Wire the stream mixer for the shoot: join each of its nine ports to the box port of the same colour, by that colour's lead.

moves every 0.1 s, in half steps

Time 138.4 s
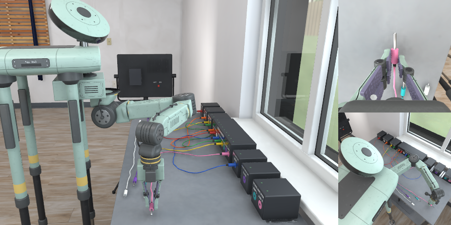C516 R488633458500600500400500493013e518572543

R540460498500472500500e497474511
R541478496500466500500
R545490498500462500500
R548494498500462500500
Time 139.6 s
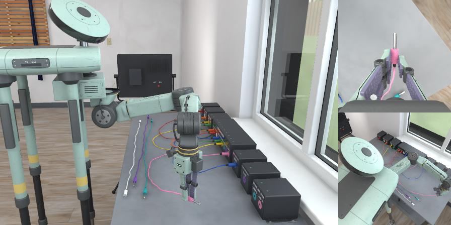C516 R518626456500600500434500425013e518568546

R552496496500462500500e497492494
R552498496501462499500
R552496496501462499500
R552498496499462499500
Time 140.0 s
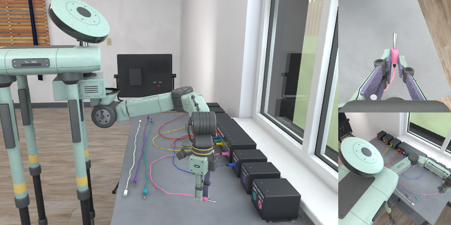C516 R529625455500600500457500409013e517567544

R551498498499462499500
R550498496500462500500
R552496496500462500500e496496482
R552498496499462499500
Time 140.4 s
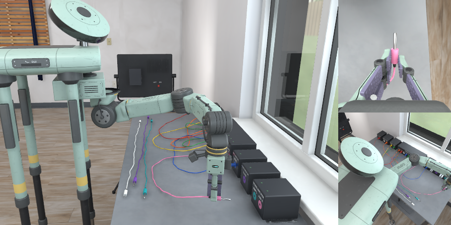C516 R540625454499600500484500401013e517568542

R548502498499464499500
R548510498500466500500
R552526499500478500500
R554540501
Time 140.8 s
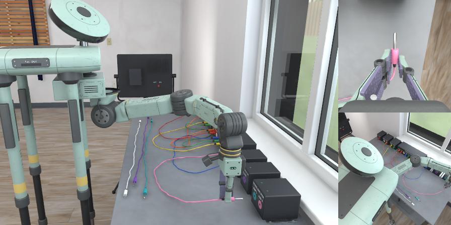C516 R550627454499600500507500400013e516570538

R551538503
R542522503
R521508502
R507502501
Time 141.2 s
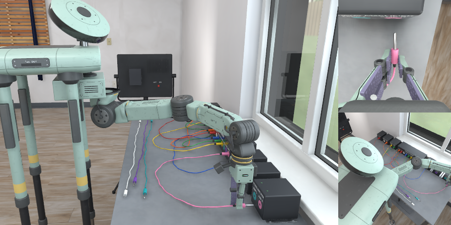C516 R558632454500600500507500400013e516574534

hold
hold
R514498503e497494491
R527498505
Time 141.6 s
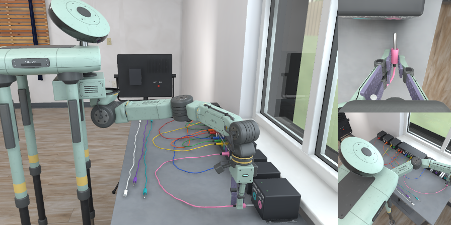C516 R559632455500600500507500400013e516574534

R530498505
R524502502
R525500503
R528500503
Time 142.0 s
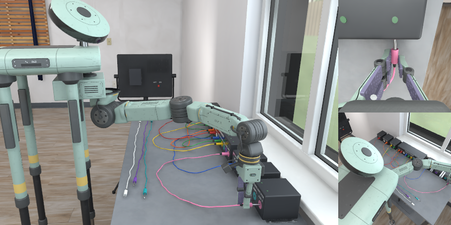C516 R565632456500600500507500400013e515575531

R530500502
R530500502
R534500500500500497500
R535500502
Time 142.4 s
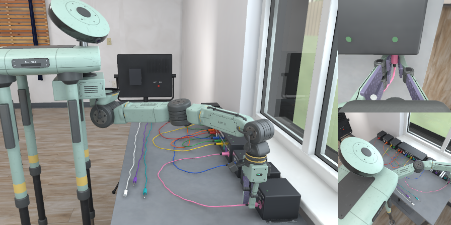C516 R570632456499600500507500400013e513577525

R530500502
hold
hold
R506500500
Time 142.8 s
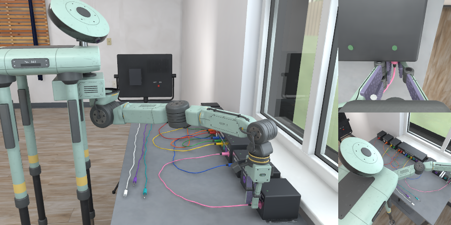C516 R571632456498600501507501400012e511577522

R499498499
R497498500
hold
hold
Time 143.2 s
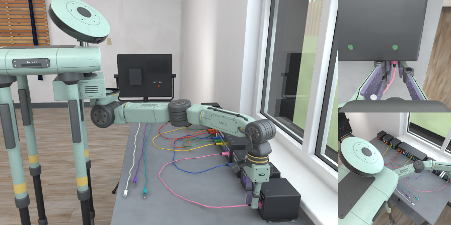C516 R571632456500600500507500400013e513577525

R499498499500500500510
hold
hold
hold
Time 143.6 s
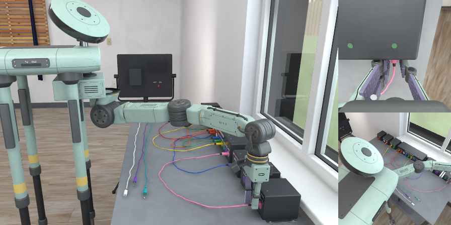C516 R571632456500600500507500400020e513577525

R499496501
R492476500
R480454500
R452448505500494500500e511458545
